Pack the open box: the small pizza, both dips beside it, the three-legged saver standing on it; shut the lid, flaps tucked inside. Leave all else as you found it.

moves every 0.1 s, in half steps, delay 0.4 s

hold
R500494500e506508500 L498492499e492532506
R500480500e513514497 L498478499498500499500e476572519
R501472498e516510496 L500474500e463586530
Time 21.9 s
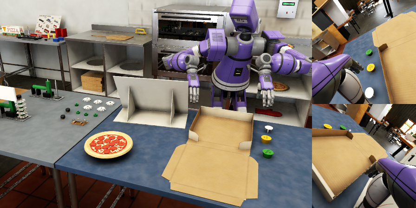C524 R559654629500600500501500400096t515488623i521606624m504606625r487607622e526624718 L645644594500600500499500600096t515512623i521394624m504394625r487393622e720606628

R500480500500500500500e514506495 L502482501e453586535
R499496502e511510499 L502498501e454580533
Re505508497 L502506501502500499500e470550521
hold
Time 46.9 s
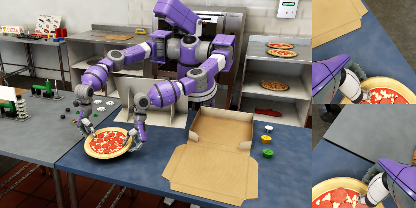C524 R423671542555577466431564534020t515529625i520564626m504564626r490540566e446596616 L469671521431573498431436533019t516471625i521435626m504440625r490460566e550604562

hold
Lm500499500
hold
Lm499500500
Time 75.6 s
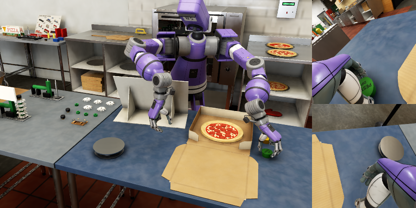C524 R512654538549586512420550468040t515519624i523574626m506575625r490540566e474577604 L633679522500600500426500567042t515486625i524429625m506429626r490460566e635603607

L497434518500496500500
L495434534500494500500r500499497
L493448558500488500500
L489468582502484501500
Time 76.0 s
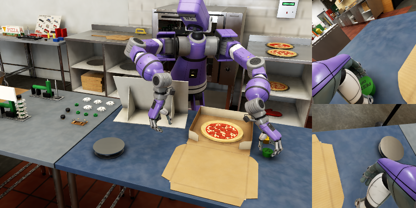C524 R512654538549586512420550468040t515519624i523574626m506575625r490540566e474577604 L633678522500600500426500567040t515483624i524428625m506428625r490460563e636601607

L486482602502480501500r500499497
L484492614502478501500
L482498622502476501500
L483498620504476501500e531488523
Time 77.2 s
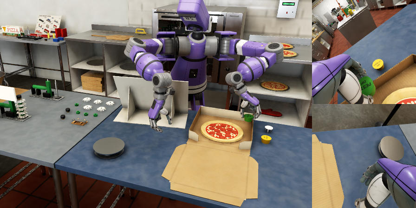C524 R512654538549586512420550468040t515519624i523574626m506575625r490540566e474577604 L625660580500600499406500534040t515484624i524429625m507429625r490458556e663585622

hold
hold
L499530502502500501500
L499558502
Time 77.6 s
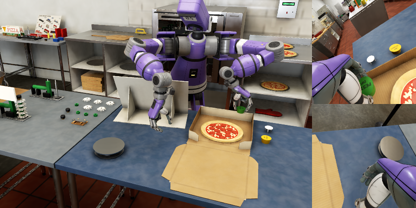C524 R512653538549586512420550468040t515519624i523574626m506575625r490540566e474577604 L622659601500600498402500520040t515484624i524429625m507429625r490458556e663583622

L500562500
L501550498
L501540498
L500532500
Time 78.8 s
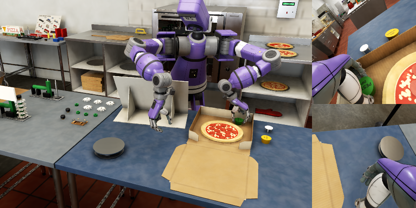C524 R512654538549586512420550468040t515519624i523574626m506575625r490540566e474577604 L622678602500600500402500520040t516484625i524429625m506429625r490457556e659594619

Lt500501500i500499500m500499500
Lt500501500i500499500m500499500
Lt500501500i500498500m500498500
Lt500502500i500497500m500498500
Lt500505500i500493500m500493500r500501501
Lt500507500i500490500m500489500r500501505
Lt500504500i500492500r500503506
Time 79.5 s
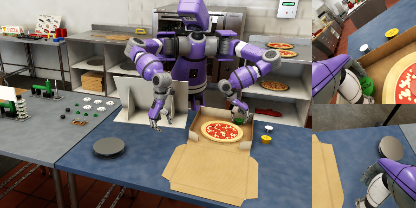C524 R512654538549586512420550468040t515519624i523574626m506575625r490540566e474577604 L622678602500600500402500520043t516486625i524428625m507428625r490457556e659594619

Lt499501500r500502506
L500496500r500501505
L500472500
L501446498
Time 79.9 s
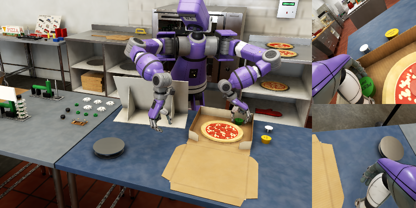C524 R512654538549586512420550468040t515519624i523574626m506575625r490540566e474577604 L622678602500600500402500520055t516490625i524420626m507420625r490458558e659594619

L504434491500496500500r500500501e513454507
L511434480500492500500
L521444458500484500500t500499500
L533462436500478500500
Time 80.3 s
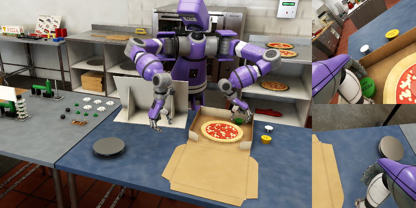C524 R512654538549586512420550468040t515519624i523574626m506575625r490540566e474577604 L622675601500600500402500520061t515491625i524416626m507416625r490460565e660593620

L543478414502472501500
L547490399502468501500
L548498391501468498500
L546502388499470498500
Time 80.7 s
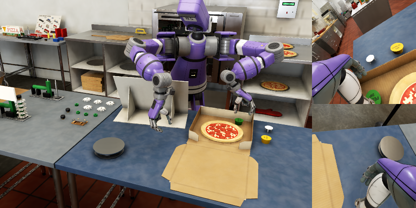C524 R512654538549586512420550468040t515519624i523574626m506575625r490540566e474577604 L624662596500600499401500513061t515491625i524416626m507416625r490460566e663584622

L545502386498472499500
L541502393498476499500
L524502434496486499500
L509502475
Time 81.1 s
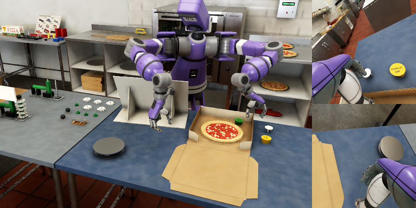C524 R512654538549586512420550468040t515519624i523574626m506575625r490540566e474577604 L634659576500600501400500490060t515491625i524416626m507416625r490460566e660583619

hold
L500500500499500498500
hold
L500502500500500500500
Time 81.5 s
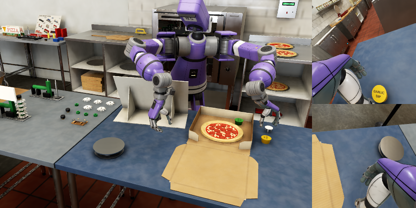C524 R512654538549586512420550468040t515519624i523574626m506575625r490540566e474577604 L643659555499600501404499473060t515491625i524416626m507416625r490460566e649587612

L500504500t500503500i500497500m500497500
L500528500t500506500i500494500m500494500
L500556500i500494500
L500566500
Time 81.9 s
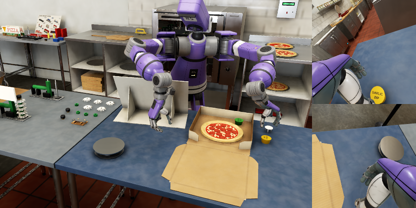C524 R512654538549586512420550468040t515519624i523574626m506575625r490540566e474577604 L643659554500600500404500473060t515491625i524416626m507416625r490460566e649587611

L500560500
L499554502
L499550502e485522496
L500530500
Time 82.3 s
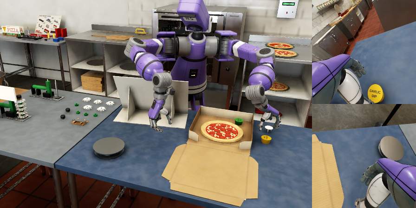C524 R512654538549586512420550468040t515519624i523574626m506575625r490540566e474577604 L643665554500600500404500473070t515495625i524411626m507410625r490460566e647591611

hold
hold
L500500500
Lt500499500i500502500m500502500
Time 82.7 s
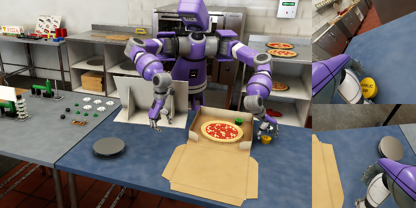C524 R512653538549586512420550468040t515519624i523574626m506575625r490540566e474577604 L643677554500600500404500473072t515497625i524410626m507410625r490460566e644597610

Lt500497500i500504500m500505500
Li500504500
Lt500497500i500504500m500505500
Lt500497500i500504500m500505500
Lt500497500i500504500m500505500
Lt500497500i500505500m500505500
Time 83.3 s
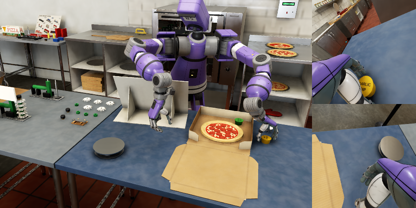C524 R512654538549586512420550468040t515519624i523574626m506575625r490540566e474577604 L643679554500600500404500473069t515496625i524412626m507412625r490460566e644598610

Lt500497500i500505500m500505500
Lt500496500i500505500m500505500
Lt500496500i500505500m500505500
Lt500496500i500505500m500505500
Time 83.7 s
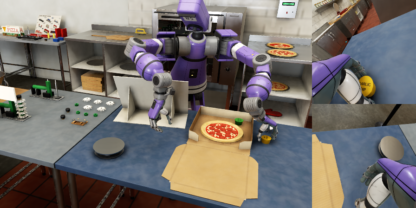C524 R512654538549586512420550468040t515519624i523574626m506575625r490540566e474577604 L643679554500600500404500473060t515492625i524417626m507418625r490460566e644598610

Lt500496500i500505500m500505500
Lt500496500i500506500m500505500
Lt500500499i500506500m500501500
Lt500499500i500501500m500501500
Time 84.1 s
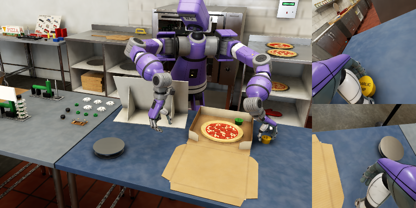C524 R512654538549586512420550468040t515519624i523574626m506575625r490540566e474577604 L643679554500600500404500473049t515488625i524423626m507425625r490460566e644598610

Lt500493499i499501499m500503499r500500499
Lt501487499i499503499m500505498r500500497
Lt501486498i499505499m500506498
L500496500i500506499r500500497
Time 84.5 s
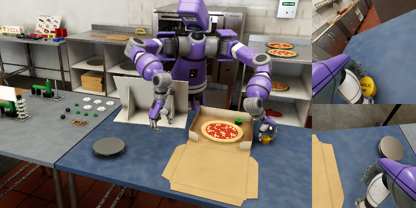C524 R512654538549586512420550468040t515519624i523574626m506575625r490540566e474577604 L643679554500600500404500473043t515486625i524429626m507429626r490460566e644598610

L498474501i500507498m500507498r500500497
L495446503i499507499
L487432511500502500500r500499497
L474434522500506500500
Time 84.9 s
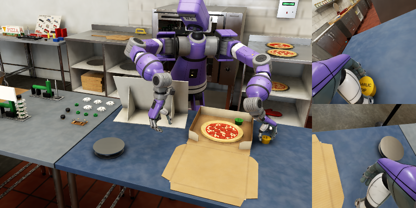C524 R512654538549586512420550468040t515519624i523574626m506575625r490540566e474577604 L643679554500600500404500473040t515484624i524428625m507429625r490460563e644598610

L454448542500510500500r500499497
L435466557502512501500
L424480569502514501500
L415492579502516501500r500499499
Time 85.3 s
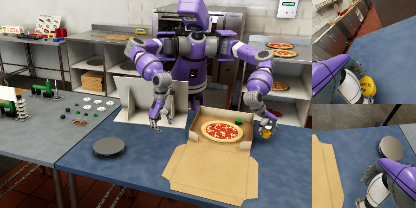C524 R512654538549586512420550468040t515519624i523574626m506575625r490540566e474577604 L642669555500600500404500473040t515484624i524429625m507430625r490460560e647592611

L412498584502518501500e482480491
L412498589502518501500e471470486
L414496589502516501500e460478481
L413498593502516501500e446478477
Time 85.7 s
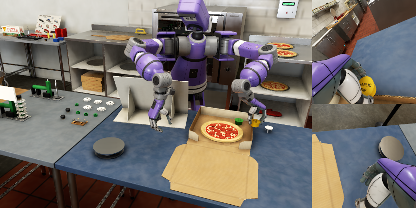C524 R512654538549586512420550468040t515519624i523574626m506575625r490540566e474577604 L628661567500600499402500483040t515484624i524429626m507430625r490459557e651585613

L415500593502516501500e438486475
L418498592502516501500e428486475
L419500596502516501500e413486475
L425498590502514501500e410494480
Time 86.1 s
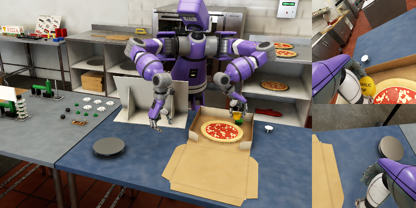C524 R512654538549586512420550468040t515519624i523574626m506575625r490540566e474577604 L612660584500600499400500494040t515484624i524429626m507430625r490458556e645581610

L449500559502510501500
L482500522
hold
hold
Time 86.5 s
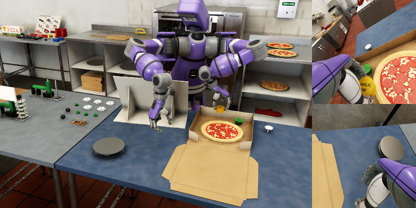C524 R512654538549586512420550468040t515519624i523574626m506575625r490540566e474577604 L591659606500600499400500508040t515484624i524429626m507430625r490458556e629577605

L498530499
L498556499
L500560500
L500552500
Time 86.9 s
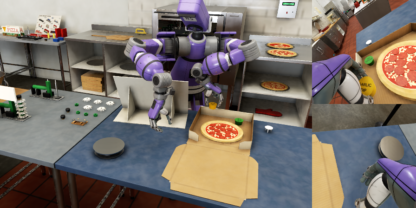C524 R512654538549586512420550468040t515519624i523574626m506575625r490540566e474577604 L585659614500600500401500513040t515484624i524429626m507430625r490458556e621578603

L500542500
L500534500
L500526500
L500522500
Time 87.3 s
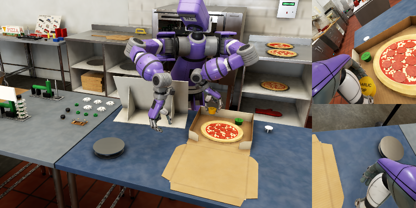C524 R512654538549586512420550468040t515519624i523574626m506575625r490540566e474577604 L585668614500600500401500512040t515484624i524429626m507430625r490458556e620584602

L500512500
hold
hold
L500500500t500494499i500503499m500503499
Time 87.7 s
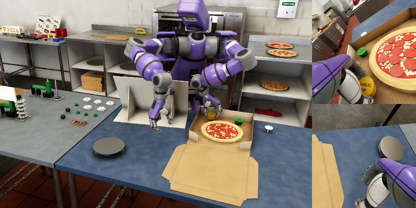C524 R512654538549586512420550468040t515519624i523574626m506575625r490540566e474577604 L585676614500600500401500513040t515484624i524429626m507430625r490458556e618590602

Lt501500500i500501500m500501500
Lt500501500i500499500m500499500
Lt500501500i500498500m500498500
Lt500501500i500497500m500497500
Lt500502500i500497500m500497500
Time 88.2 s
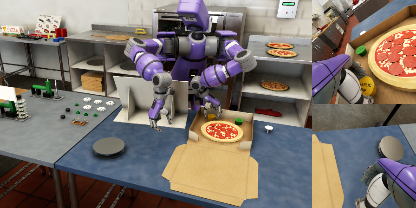C524 R512654538549586512420550468040t515519624i523574626m506575625r490540566e474577604 L585678614500600500401500513040t515485624i524429625m507430625r490458556e618591602

Lt500507500i500490500m500489500r500501503
Li500490500m500489500r500502506
Lt500503500r500502506
Lt500499500r500501505
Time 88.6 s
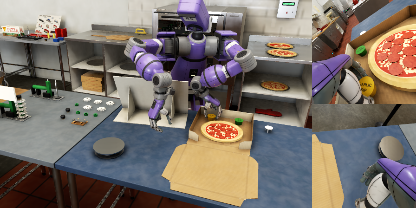C524 R512654538549586512420550468040t515519624i523574626m506575625r490540566e474577604 L585678614500600500401500513045t515487624i524427626m507427625r490458556e618591602

L500488500r500500504
L500464500
L502444499
L508438494500498500500
